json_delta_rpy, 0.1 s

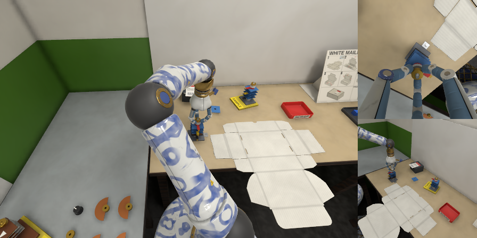R 503 -90 125, 0 1 -100, -100 7 0, 23, tips 0 -19 148, 16 9 147, -18 11 147. Base. Head -15 47. Camera 17 131 691, 66 -17 -73, -26 -97 0

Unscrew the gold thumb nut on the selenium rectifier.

{"arm": {"grip": 0.05, "thumb": {"thumb_x": 0.0, "thumb_y": 3.5, "thumb_z": -1.6}, "index": {"index_x": 2.1, "index_y": 0.6, "index_z": -0.8}, "middle": {"middle_x": 3.0, "middle_y": -1.5, "middle_z": -1.7}}}
